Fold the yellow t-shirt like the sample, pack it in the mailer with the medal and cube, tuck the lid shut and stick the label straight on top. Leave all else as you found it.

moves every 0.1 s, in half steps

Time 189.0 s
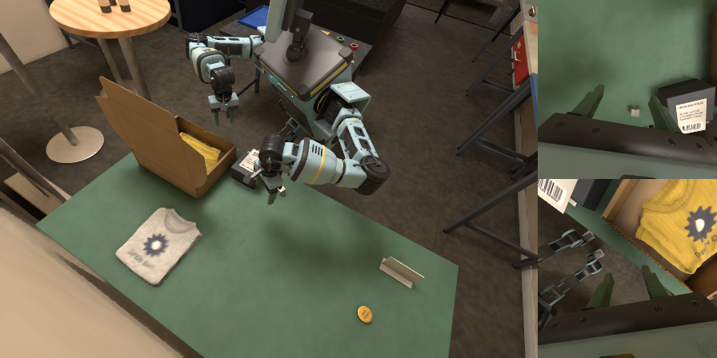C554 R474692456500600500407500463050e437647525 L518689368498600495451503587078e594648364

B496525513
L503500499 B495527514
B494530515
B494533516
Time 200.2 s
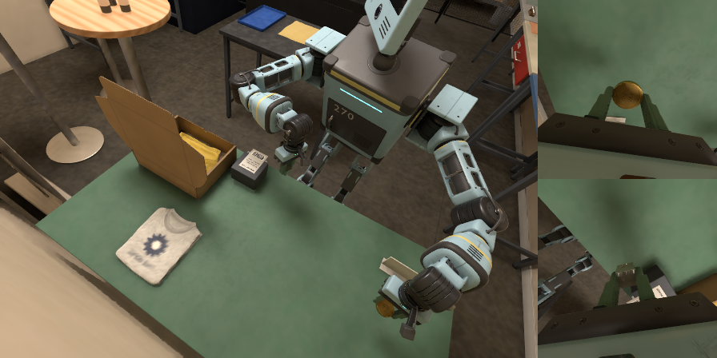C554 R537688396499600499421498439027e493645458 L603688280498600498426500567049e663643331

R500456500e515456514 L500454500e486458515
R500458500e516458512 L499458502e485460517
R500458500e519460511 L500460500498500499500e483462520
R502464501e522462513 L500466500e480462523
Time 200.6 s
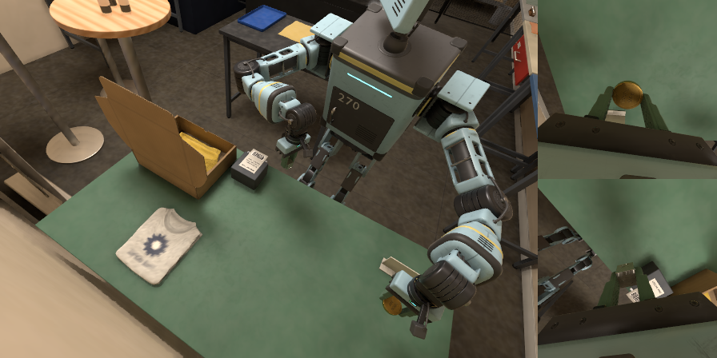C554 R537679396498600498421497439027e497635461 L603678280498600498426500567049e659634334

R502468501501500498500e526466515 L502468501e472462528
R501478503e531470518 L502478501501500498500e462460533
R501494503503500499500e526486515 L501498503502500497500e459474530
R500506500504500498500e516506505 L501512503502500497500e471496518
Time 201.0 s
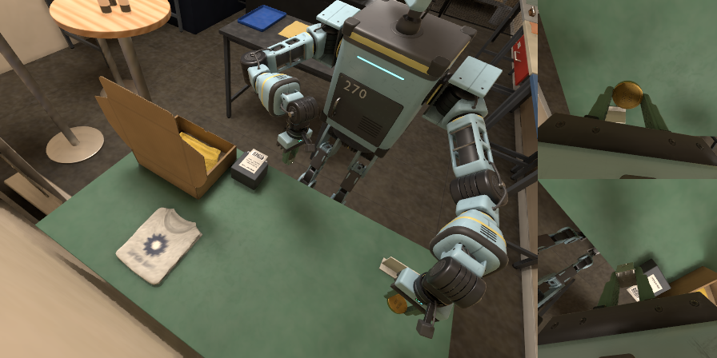C554 R538674396499600499421498438027e502629465 L603673280499600499426500567049e652626341

R500510500 L502514501
R500498500 L501498498500500500500
hold
hold
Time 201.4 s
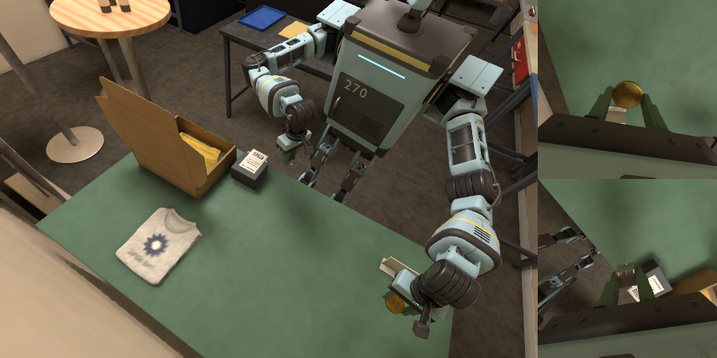C554 R538675396500600500421500439027e503631465 L604676280500600500426500567049e651627341

R504496498500504500500 L497494521500504500500
R507494492500510500500 L494494543500510500500
R510492487499514502500 L495492560500514500500
R512492488499516502500 L495490571502516501500
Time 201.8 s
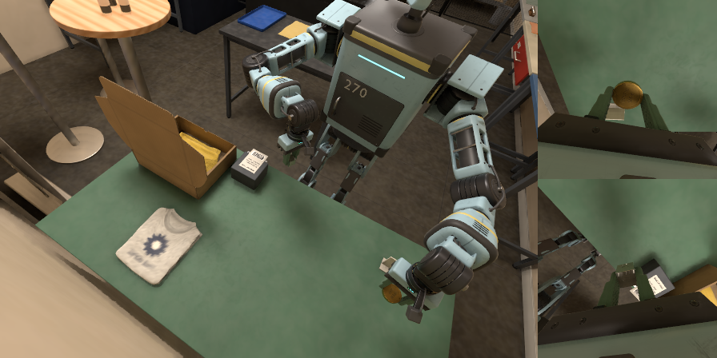C554 R539675396500600500418500443027e504631463 L603675286500600499429501570049e658631341

R513492486500516500500 L495490580502518501500
R513490486500518500500 L493490587502518501500
R514490485497518501500 L492488588502518501500
R515492483497518501500 L491488590502520501500e538496499
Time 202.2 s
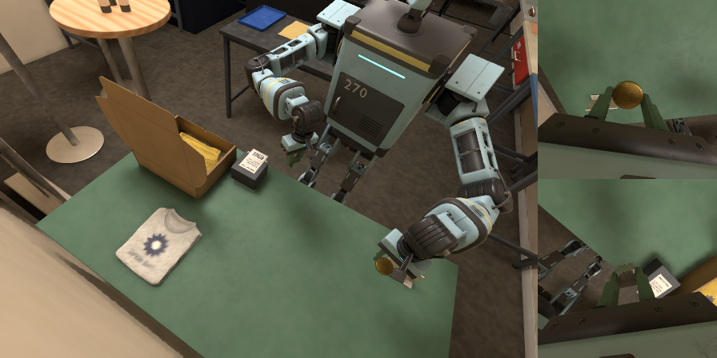C554 R542673392500600500411500455027e506630459 L602673306500600499440501580049e668636342

R514492485500518500500 L493490587502518501500e532490498
R512492488500518500500 L494490578502516501500e524488498
R509492489500514500500 L494492566503514499500e515486497
R508494491500510500500e503486490 L496492551503512499500e508490498
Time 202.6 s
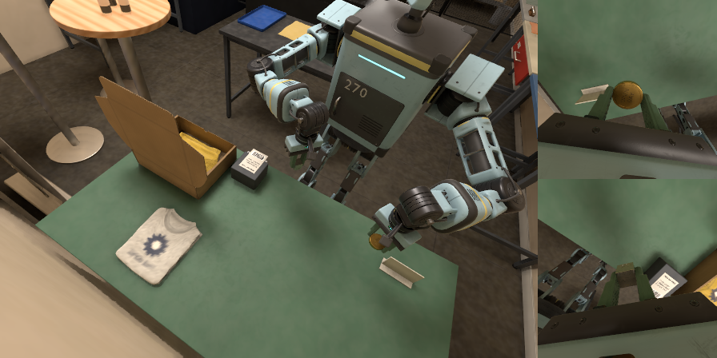C554 R544672389500600500406500467027e509630456 L600671323500600499450500587049e674634341

R505496496499506502500e500484496 L498494531e505496499
hold
R500498500
hold
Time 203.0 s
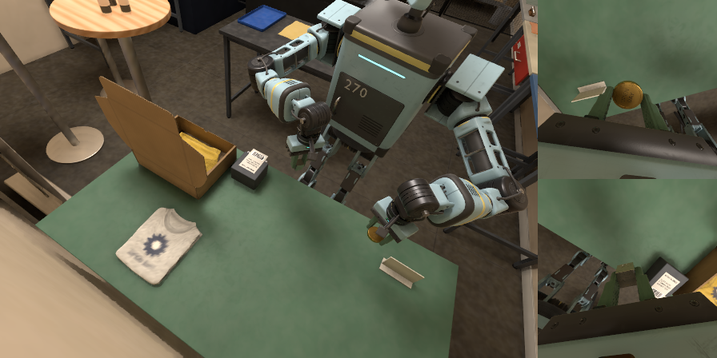C554 R545671389499600500405499469027e509628455 L600671327500600500453500588049e674633341

hold
hold
R491500511 L493500519499502502500
R482502522 L485500538499504502500
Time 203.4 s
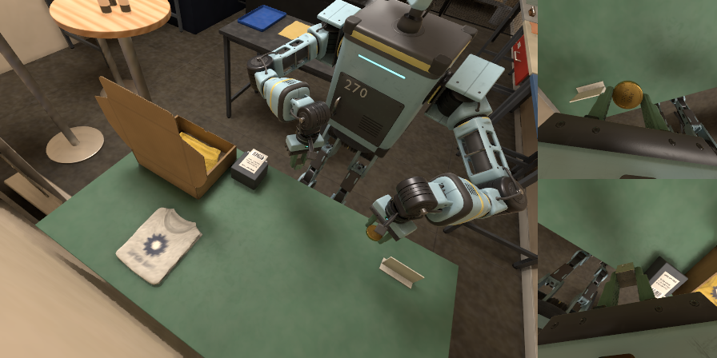C554 R544671390499600500405499469027e508628456 L599671329499600500454500589049e674633341

R476502530501500498500 L479500552500506500500e488494497
R474502533 L476500560501506498500e484488495
R469502537 L474502568500506500500
R467502541 L472502576500506500500
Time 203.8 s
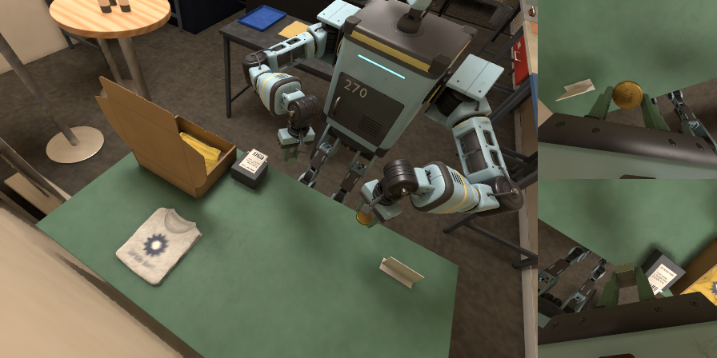C554 R538672396500600500405500469027e503629464 L595671341500600500457500590049e670633341

R465502544 L469502581500506500500e466494499
R463502548 L468502583500508500500e460488497
R460502548 L467502585500508500500e452500502
R460504548 L465504588502508501500e447500504
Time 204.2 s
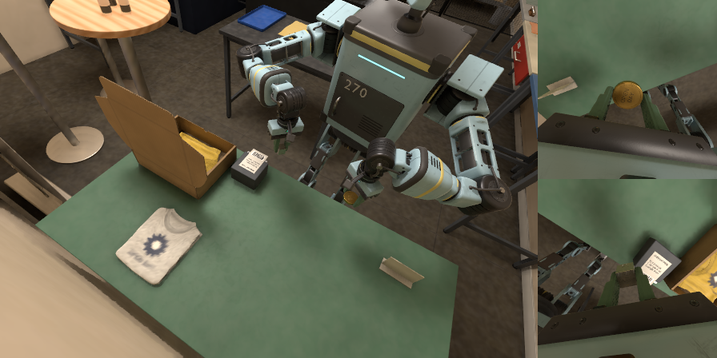C554 R530672407500600500405500469027e498630475 L588672359500600499462501593049e661633341

R463502548 L466502586502508501500e444490504
R463504548 L469502584500508500500e439494509
R464504546 L469502581500508500500
R466502543501500498500 L470500575500506500500e439494513
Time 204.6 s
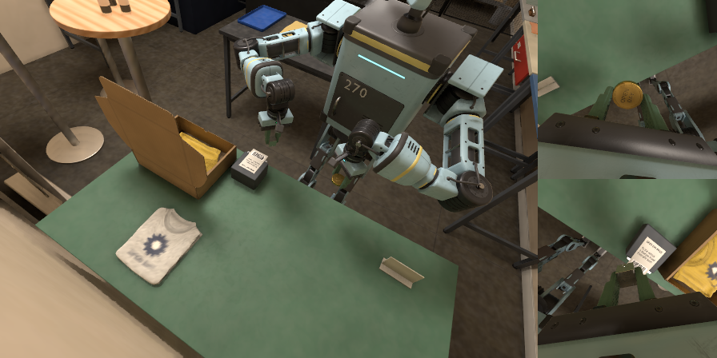C554 R522673417500600500405500469027e494629488 L581673377499600499468500595049e649632343

R469502537 L473502570500506500500e444482513
R471502534 L475502562500506500500e450488515
R476502530 L479500555e455498518
R481502524 L484502544502504501500e464504514
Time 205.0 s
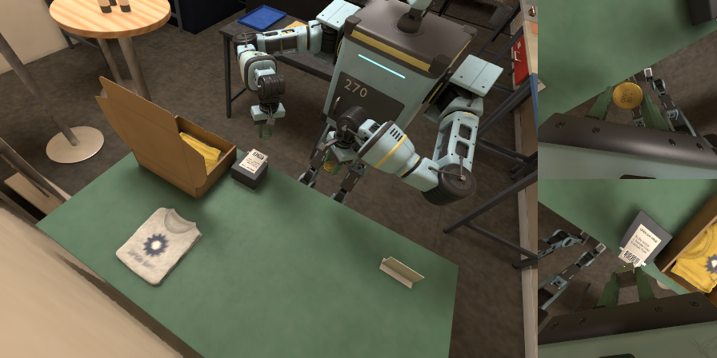C554 R515674425500600500405500469027e492629497 L575674393500600499472501596049e637630346

R490498513 L490500524
R497500505
L500496500500500500500
hold
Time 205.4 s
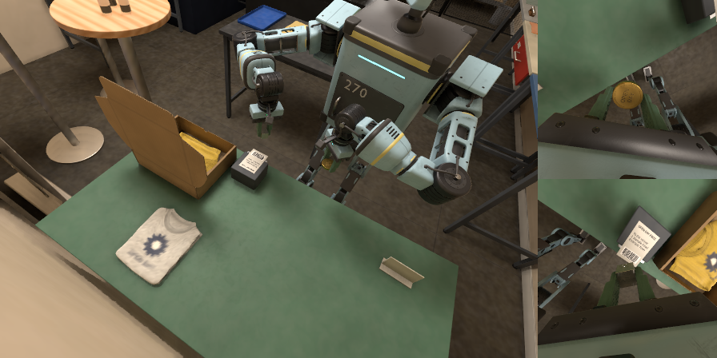C554 R514674426500600500405500469027e492628499 L574674395499600500473500596049e634630347

L500500500
B502497500
B506493499
B510488498
B514484497
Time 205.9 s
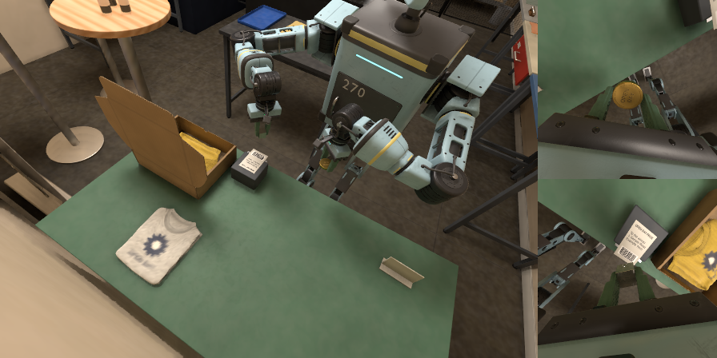C554 R511674427500600500405500469027e488629500 L571674395499600500473500596049e630631347

B517479497
B520475497
B523472496
B527469496
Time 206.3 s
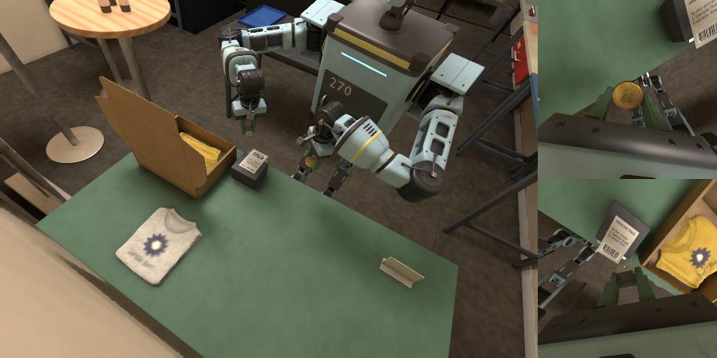C554 R499674428500600500405500470027e475629502 L559674396499600500474500597049e616631348

B528467495
B529464495
B530463495
B531463495
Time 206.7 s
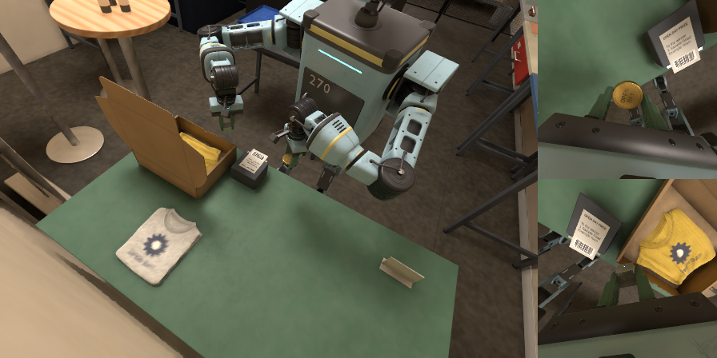C554 R477674431500600500404500472027e456629505 L535674398499600500475500597049e594631349

B531463494
B530463495
B529465495
R502498501 B527468495
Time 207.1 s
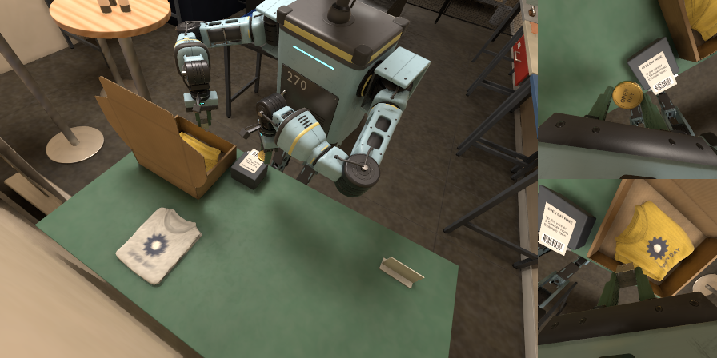C554 R455674434501600500404501473027e436629508 L513674400500600500477500597049e571631350

B524471496
B522473497
B519477497
B516481497
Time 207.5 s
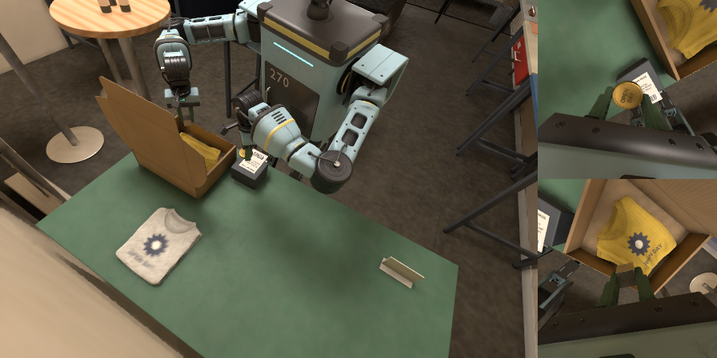C554 R439674437501600500403501474027e421629511 L497674402500600500478500598049e555630351

B512485498
B508490499
hold
hold
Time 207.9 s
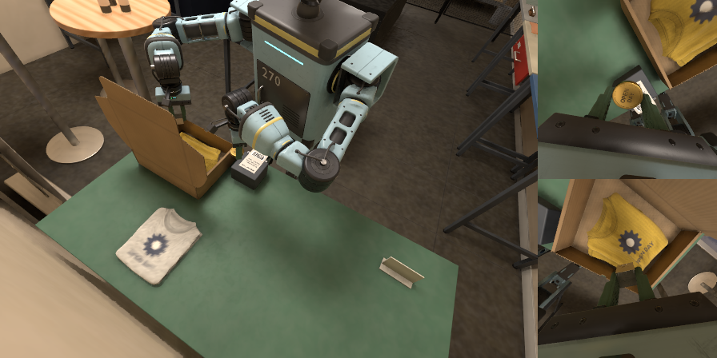C554 R433674438501600500403501475027e415628512 L490674402500600500479500598049e548630352

hold
hold
hold
R497502501 L496500502
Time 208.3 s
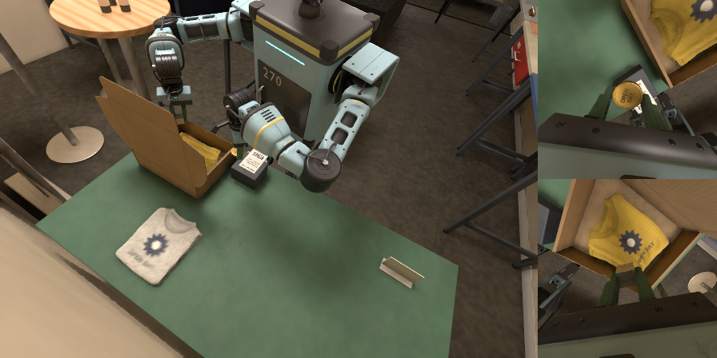C554 R434674438500600500403500475027e415628512 L491674402499600500479500598049e549631352

R493504500500496500500 L489502507
R489510503500492500500 L479506513501502498500
R484514504500490500500 L469508517501506498500
R481516505500488500500 L466510519500508500500
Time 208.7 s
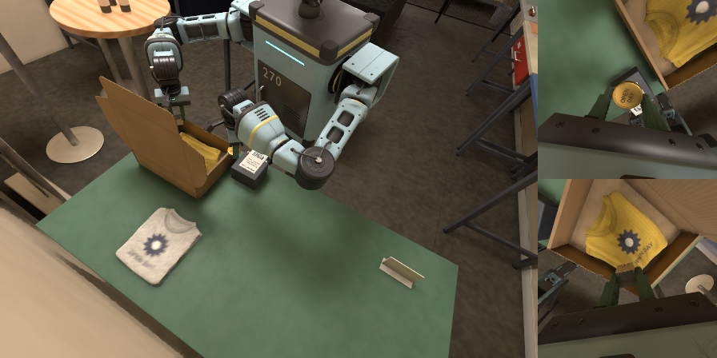C554 R431676438500600500405501470027e415629513 L487675405500600500480500598049e544631354

R480516502499488502500 L462510522499508502500
R480518502499488502500 L459512522499508502500
R479520504500486500500 L456514523500510500500
R479524504500484500500 L454518524500510500500
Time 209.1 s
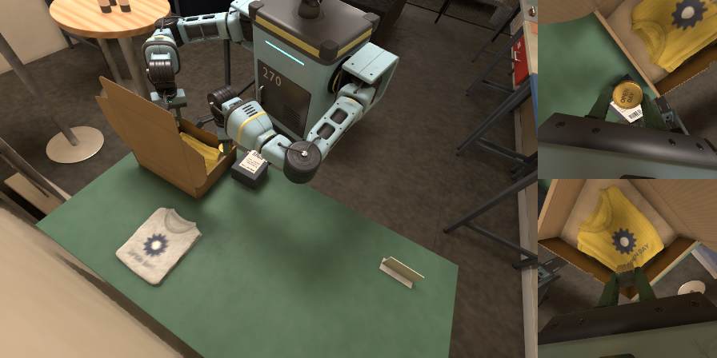C554 R427680439500600500408500461027e416630515 L478678410500600500487500599049e536632360

R477528503500482500500 L448522525500512500500
R477530503500482500500 L447524527499512502500
R478532501500480500500 L447528527499514502500
R478534501500480500500 L447532527502514501500
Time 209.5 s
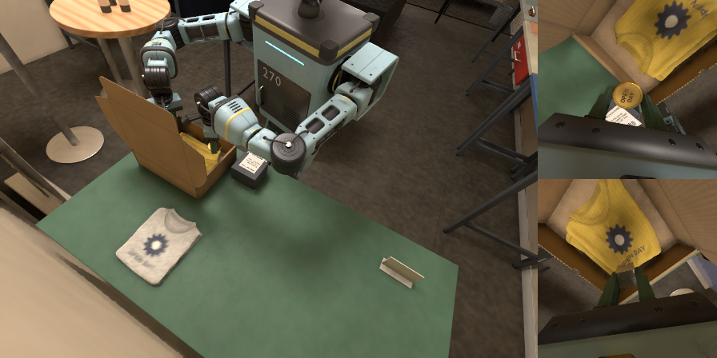C554 R422686439500600500414500448027e416632516 L467683416501600500496500600049e527634369

R479536500500480500500 L447536527502514501500
R481540501500480500500 L451540525499514502500
R484542500499482502500 L457544521499514502500
R487542499499484502500 L465546516499512502500
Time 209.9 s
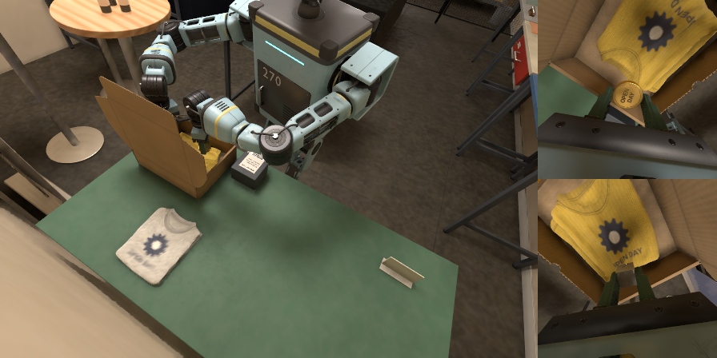C554 R418695439500600500423500436027e417635516 L456692421501600500507500600049e520637379

R492540498500486500500 L472546512499510502500e484510532
R494540499500490500500 L481546509500510500500e488512528
R496542500500492500500 L486546508502508501500e493516524
R496540500500494500500 L490546506501506503500e496518519
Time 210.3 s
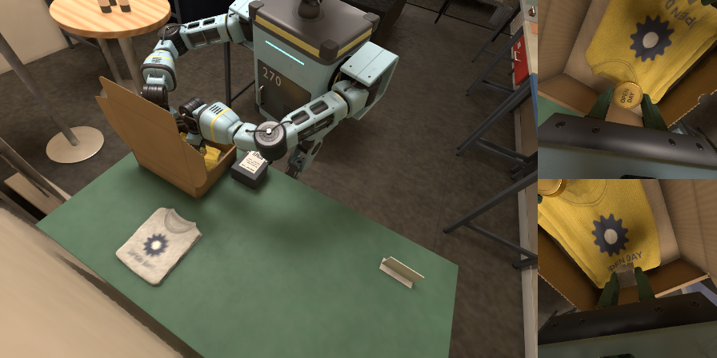C554 R416703439500600500428500430027e418638515 L452702423501600500514500599049e518640385

R497536498499496502500 L491542504499506502500e496518519
R499536497500496500500 L494540503500506500500
R500532500500496500500 L496536502500504500500
R498526499 L497530501500504500500
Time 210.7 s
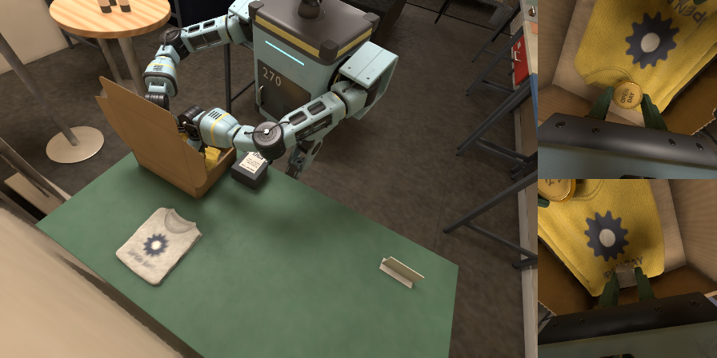C554 R416712439500600500431500427027e419641514 L450712424500600500518500598049e517644389

R500516500500498500500 L500518500
hold
hold
hold
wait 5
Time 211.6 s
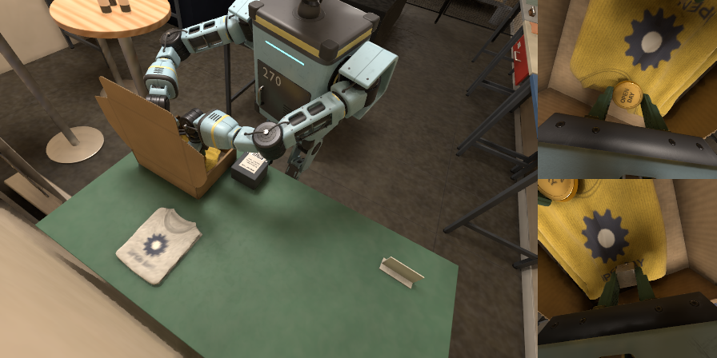C554 R416714439500600500432500427027e419642514 L450714424500600500519500598049e517645390

R503502499 L500502500
R503506499 L500506500
R500510500 L499510502
R498512499 L499510502
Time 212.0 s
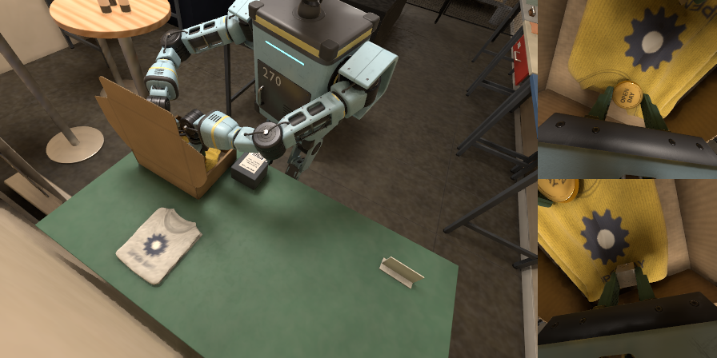C554 R416716439500600500432500427027e419642514 L449716424500600500519500598049e517646391

R500512500 L500510500
R502510501 L501510498
R499510502 L500510500
R500512500 L500510500
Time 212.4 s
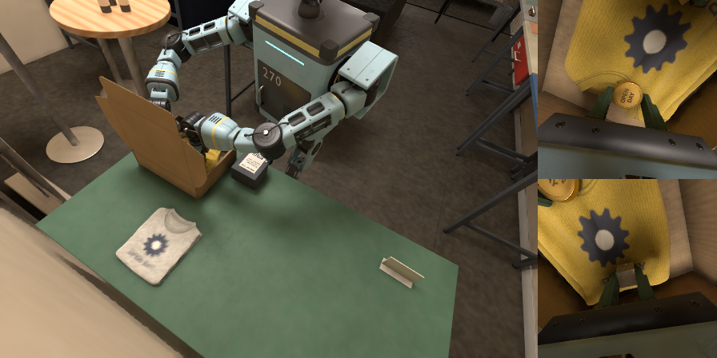C554 R416718439500600500432500427027e420643513 L450718424500600500519500598049e517647392

R500512500 L500510500
R500510500 L500510500
R500506500
hold
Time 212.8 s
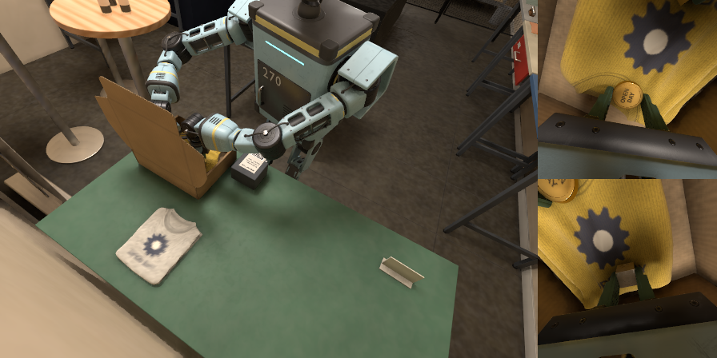C554 R416720439500600500432500427027e420644513 L450720424500600500519500598049e517648392

hold
hold
R500500500500500500519 L500500500500500500515
hold
hold
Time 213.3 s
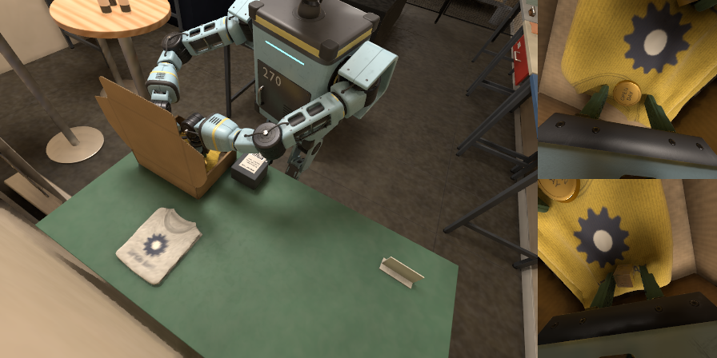C554 R416720439500600500432500427043e420644513 L449720424500600500519500598064e517648392

hold
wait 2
R500498500
R500488500 L500490500
R500478500 L498478499
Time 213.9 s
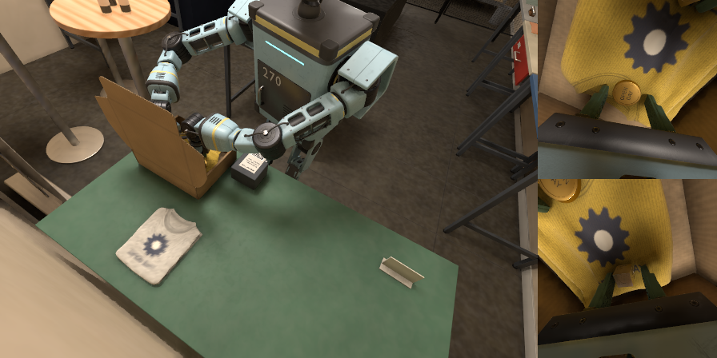C554 R416719439500600500432500427046e420644513 L450719424500600500519500598064e517647392

R498472499500498500500 L497470501
R500470500 L499468502500502500500
R500466500e492480502 L499464502
R501462498500498500500 L497462501
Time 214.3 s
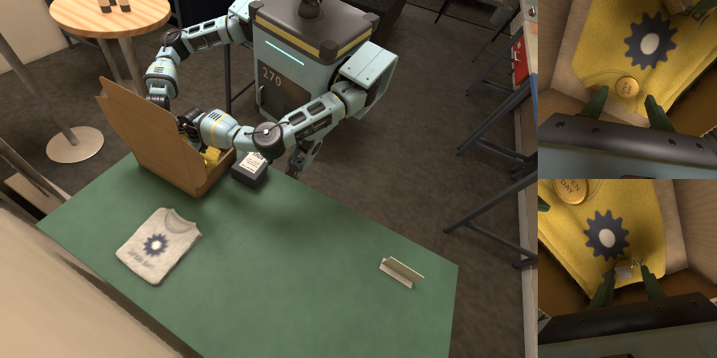C554 R416712439500600500432500426046e419641514 L449712424500600500520500598064e517644390

R501458498 L500458500
R500454500500498500500 L501454498500502500500e497472485
R500450500 L505450496
R500444500500498500500 L507446495500502500497
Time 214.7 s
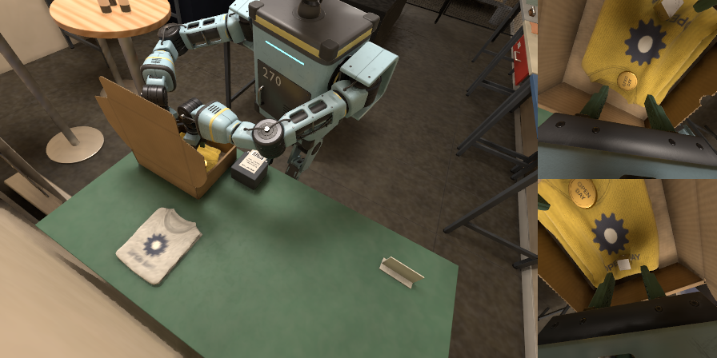C554 R416704439500600500434500425046e417637515 L449704424500600500521500598064e517639387

R501438503 L513440494500504500500
R501432503500496500500 L514436492502504501500
R501456503 L510460494
R500486500 L504486498500502500500
